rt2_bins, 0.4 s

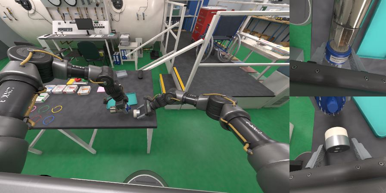R 537 77 32, -11 76 -64, 99 15 1, 70. L 532 166 88, 6 -20 -98, 99 17 2, 55. Base. Camera 131 6 638, 69 5 -72, 7 -100 0

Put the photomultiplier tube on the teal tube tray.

0 128 127 129 128 128 128 60 188 147 142 130 117 142 150 128 128 128
